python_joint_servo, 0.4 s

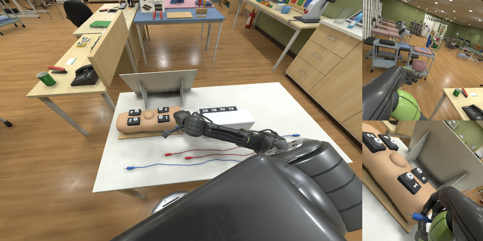R joints 17 42 -42 131 4 -86 58, 417 -190 114, 14 -5 -99, 99 -9 15, 1, tips 17 34 107, 18 55 109, 6 45 63, -10 43 56, -22 42 51. L joints 23 105 20 126 66 -82 123, 422 410 587, 82 -18 -54, -30 -94 -16, 96, tips 15 12 123, 21 -106 124, 4 -106 125, -13 -107 122, -28 -104 102. Torso joints 468. Base. Head -27 53. Camera 87 -32 649, 54 -27 -80, -45 -89 0
right.servo_j([0.288, 0.732, -0.727, 2.285, 0.066, -1.504, 1.007])
right.gripper.move(0.001)
right.move_thumb(0.017, 0.034, 0.107)
right.move_index(0.018, 0.055, 0.109)
right.move_middle(0.006, 0.045, 0.063)
right.move_ring(-0.010, 0.043, 0.056)
right.move_little(-0.022, 0.042, 0.051)
left.servo_j([0.394, 1.834, 0.356, 2.205, 1.145, -1.428, 2.145])
left.gripper.move(0.096)
left.move_thumb(0.015, 0.012, 0.123)
left.move_index(0.021, -0.106, 0.124)
left.move_middle(0.004, -0.106, 0.125)
left.move_ring(-0.013, -0.107, 0.122)
left.move_little(-0.028, -0.104, 0.102)
torso.move(0.468)
base.move(0.000, 0.000, 0.000)
head.move(-0.472, 0.926)

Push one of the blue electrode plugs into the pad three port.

right.servo_j([0.604, 0.621, -0.935, 2.170, -0.015, -1.732, 0.669])
right.gripper.move(0.000)
right.move_thumb(0.017, 0.042, 0.102)
right.move_index(0.021, 0.046, 0.103)
right.move_middle(0.006, 0.046, 0.062)
right.move_ring(-0.010, 0.044, 0.056)
left.servo_j([0.394, 1.835, 0.357, 2.203, 1.146, -1.427, 2.143])
